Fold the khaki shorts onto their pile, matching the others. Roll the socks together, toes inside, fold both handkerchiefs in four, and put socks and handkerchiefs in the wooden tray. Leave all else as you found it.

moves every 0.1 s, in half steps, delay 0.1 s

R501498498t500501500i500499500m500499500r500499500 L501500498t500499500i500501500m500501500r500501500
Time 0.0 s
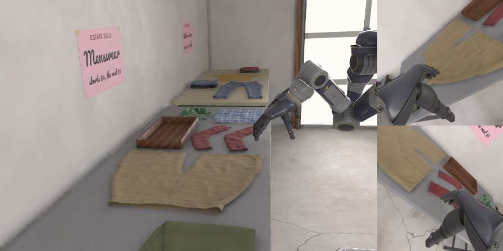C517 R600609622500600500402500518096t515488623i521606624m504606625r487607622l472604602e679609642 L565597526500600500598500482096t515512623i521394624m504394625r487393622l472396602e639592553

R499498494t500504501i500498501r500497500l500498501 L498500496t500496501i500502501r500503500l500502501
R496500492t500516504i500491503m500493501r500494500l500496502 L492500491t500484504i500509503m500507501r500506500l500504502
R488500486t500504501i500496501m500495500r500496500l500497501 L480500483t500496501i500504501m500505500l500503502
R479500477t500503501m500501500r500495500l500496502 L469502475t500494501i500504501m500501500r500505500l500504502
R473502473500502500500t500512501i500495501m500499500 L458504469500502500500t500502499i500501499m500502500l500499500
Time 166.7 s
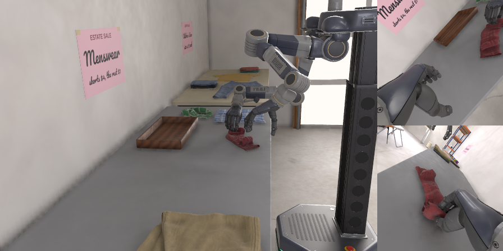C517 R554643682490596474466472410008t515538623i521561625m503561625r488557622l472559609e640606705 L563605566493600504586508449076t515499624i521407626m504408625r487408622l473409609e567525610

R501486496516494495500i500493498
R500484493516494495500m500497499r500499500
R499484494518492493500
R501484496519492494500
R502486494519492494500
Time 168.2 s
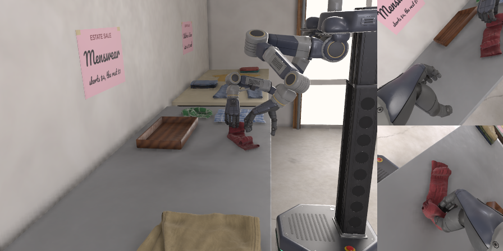C517 R554633677504595529486530405007t516538623i521560625m504560625r488555622l472557609e622600702 L563605566493600504586508449076t515499624i521407626m504408625r487408622l473409609e567525610

R502494484524492498500
R503496485524492498500
R503500485524490498500
R502502484523490499500
R502502484523492499500
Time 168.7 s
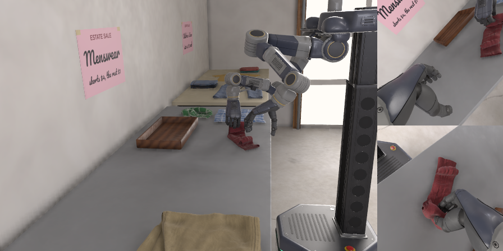C517 R554632674503586551495551414007t516538623i521559625m504559625r488555622l472557609e617596699 L563605565493600504586508449076t515499624i521407626m504408625r487408622l473409609e567525610

R502504484524492501500
R502504484524490501500
R505504484524490501500
R503506485522492501500
R502506487522492501500
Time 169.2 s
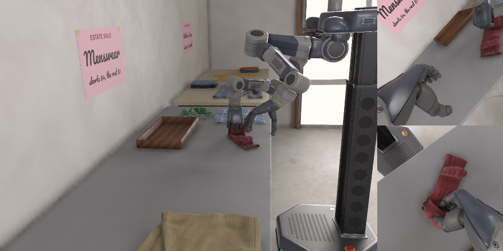C517 R554632670498571570502570429006t516538623i521559625m504559625r488555622l472557609e612593694 L563605565493600504586508449076t515499624i521407626m504408625r487408622l473409609e567525610

R502506487519492501500
R504506488516494502500
R504506491516494502500
R503506492514494501500t501510497
R503506492513494502500
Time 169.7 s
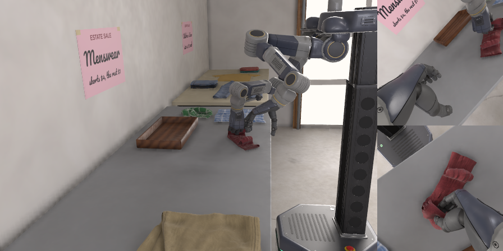C517 R554634666492557582506582443006t516538623i521559625m504559625r488555622l472557609e610590689 L563605565493600504586508449076t515499624i521407626m504408625r487408622l473409609e567525610

R502504494512496504500i499493498
R503506492512496501500r500499500
R502506494510496500500
R504506495509496502500l500499500
R504506495508496503500t501511496m500497499
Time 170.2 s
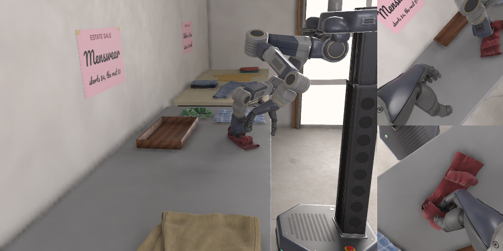C517 R554635664488547587507588454006t516538624i521559625m504559625r488555622l472557609e609587684 L563605565493600504586508449076t515499624i521407626m504408625r487408622l473409609e567525611

R502506497506496502500
R503504500504498501500
hold
hold
R502498501
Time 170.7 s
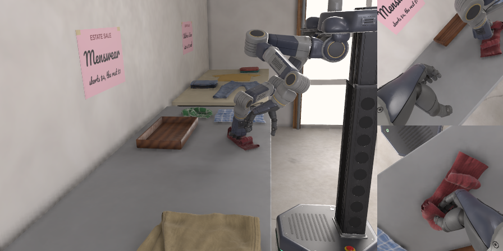C517 R554637663485542590507591459006t516538624i521559625m504559624r488554622l472556609e609587682 L563605565493600504586508449076t515499624i521407626m504408625r487408622l473409609e567525611

R502498501498500499500
R502498497488500499500t500507498i500495499m500499500r500501500l500502500
R505500494480500497500t499500500i500499500m500501501r500505500l500505500
R506500495476500495500t499495501i500502500m500502501r500507500l500507500
R502498497475500497500t499493500i500503499m500504500r500507500l500507500
R501498498475500497500t500494500i500503500
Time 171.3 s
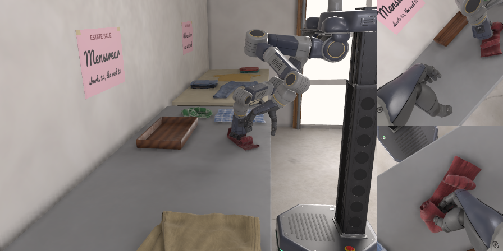C517 R554637662486553583509585447010t515535624i521560626m504560625r488559622l473560609e610589685 L563605565493600504586508449076t515499624i521407626m504408625r487408622l473409609e567525611

R502496497475500497500t500496500i500503500r500503500l500503500
R504496498475500497500m500502500r500502500l500502500
R503498500475500497500t500497500i500503500m500503500r500504500l500504500
R504498498475500494500t500498500r500503500
R502498497475500494500t500497500i500504500m500504500r500504500l500504500
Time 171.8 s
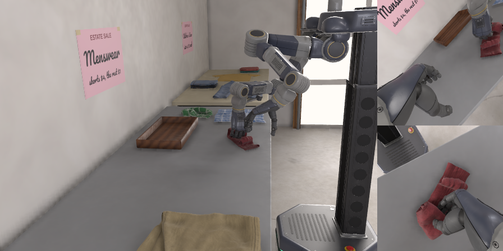C517 R554637660488572568512569428021t515529624i521565625m504565625r488565622l473567609e613592690 L563605565493600504586508449076t515499624i521407626m504408625r487408622l473409609e567525610

R502498497475500497500
R503498500475502497500t500496500i500503500m500503500r500503500l500503500
R503498500474500495500i500502500m500502500
R503498500475500497500t500497500i500503500m500503500r500503500l500503500
R503500500478500496500i500502500
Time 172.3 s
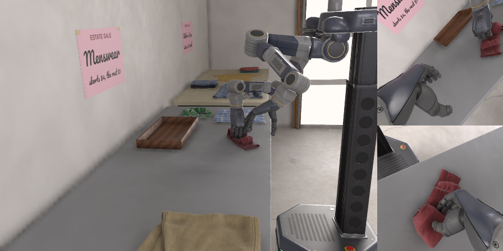C517 R555638658492589546515546413031t515524624i521570625m504570625r488570622l473572609e616595694 L563605565493600504586508449076t515499624i521407626m504408625r487408622l473409609e567525610

R501498498478500496500t500498500i500502500m500502500r500502500l500502500
R503500500480500497500
R503500500482500497500t500498500i500502500m500502500r500502500l500502500
R503500500482500497500i500501500
R502502501482500497500t501498500i500501500l500502500
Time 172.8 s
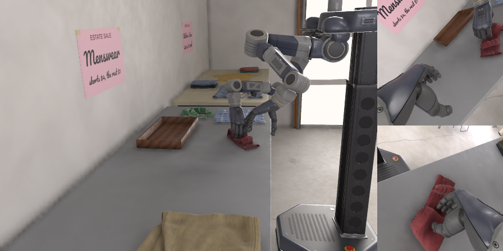C517 R555638657495596528516528405036t514522624i521573625m504573625r488573622l473575609e618597696 L563605565493600504586508449076t515499624i521407626m504408625r487408622l473409609e567525610

R502502501482500497500
R502500501484500498500i500501500m500501500r500501500
R503500502484500498500t500499500
R503502502484500498500t500499500i500501500m500501500r500501500l500501500
R502502501485500497500t500499500i500501500
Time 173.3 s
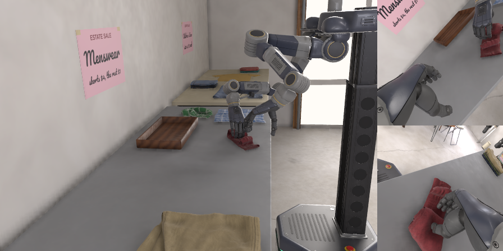C517 R555639656497599513516514402039t515520624i521574625m504574625r488575622l473576609e619598698 L563605565493600504586508449076t515499624i521407626m504408625r487408622l473409609e567525610

R502500501485500497500t500499500i500501500m500501500r500501500l500501500
R502500501486500499500t500499500i500501500l500501500
R503502502487500498500t500498500i500501500m500501500r500501500l500501500
R502502504487500498500
R500502503487500498500
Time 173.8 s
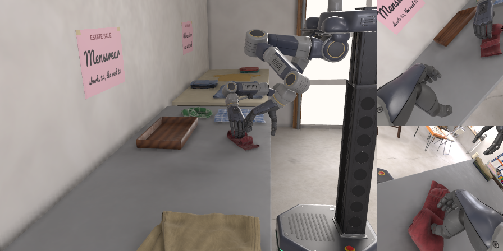C517 R555639656500600499516499401042t515518624i521575625m504575625r488576622l473578609e620598699 L563605565493600504586508449076t515499624i521407626m504408625r487408622l473409609e567525610

hold
hold
hold
R504496501
R504490501t500501500
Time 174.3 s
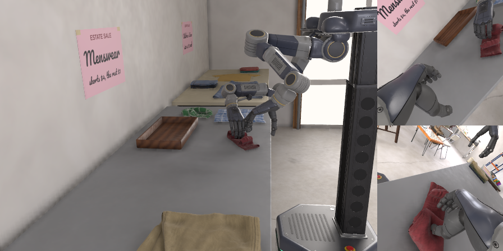C517 R555640656501600494516494402044t515517624i521575625m504576625r488576622l473578609e620598699 L563605566493600504586508449076t515499624i521407626m504408625r487408622l473409609e567525610

R502482501
R502474501
R503466502497502500500
R502464504
R501468516496504499500
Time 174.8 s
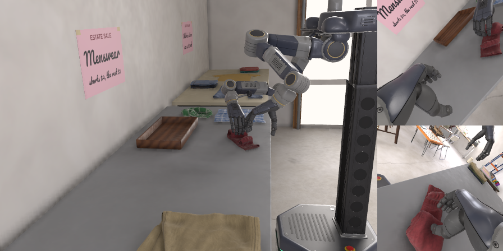C517 R555634656501600493516493402043t515518624i521575625m504576625r488576622l473578609e620598699 L563605565493600504586508449076t515499624i521407626m504408625r487408622l473409609e567525610

R498472526494506498500
R498480533494506498500
R495486536496506499500
R497494538496504499500
R498500536497504500500
